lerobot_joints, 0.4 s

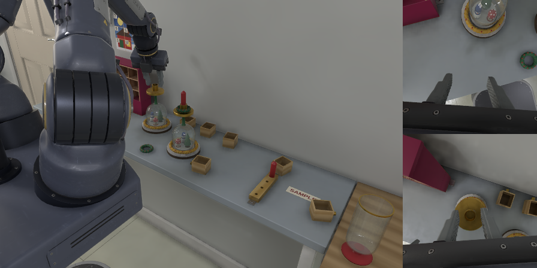R joints -58 67 -38 79 26 33 -6, 545 127 177, 34 16 -93, 41 -91 0, 36. L joints -12 40 -24 129 -31 -7 5, 408 202 93, 31 -11 -95, -34 -94 0, 59. Torso joints 507. Base. Camera -190 -594 556, 71 50 -50, 59 -81 3
{"right_j1.pos": -57.5, "right_j2.pos": 67.2, "right_j3.pos": -38.2, "right_j4.pos": 78.9, "right_j5.pos": 25.7, "right_j6.pos": 33.0, "right_j7.pos": -5.6, "right_grip.pos": 33, "left_j1.pos": -12.4, "left_j2.pos": 40.0, "left_j3.pos": -23.7, "left_j4.pos": 128.8, "left_j5.pos": -31.2, "left_j6.pos": -6.7, "left_j7.pos": 4.9, "left_grip.pos": 54, "t1.pos": 507.2, "forward.pos": 0.0, "left.pos": 0.0, "turn_left.pos": 0.0}

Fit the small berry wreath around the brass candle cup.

{"right_j1.pos": -57.2, "right_j2.pos": 61.3, "right_j3.pos": -40.4, "right_j4.pos": 85.0, "right_j5.pos": 24.3, "right_j6.pos": 33.1, "right_j7.pos": -5.8, "right_grip.pos": 29, "left_j1.pos": -18.5, "left_j2.pos": 40.5, "left_j3.pos": -25.1, "left_j4.pos": 129.3, "left_j5.pos": -27.9, "left_j6.pos": -6.0, "left_j7.pos": 6.6, "left_grip.pos": 54, "t1.pos": 507.2, "forward.pos": 0.0, "left.pos": -0.1, "turn_left.pos": 0.0}
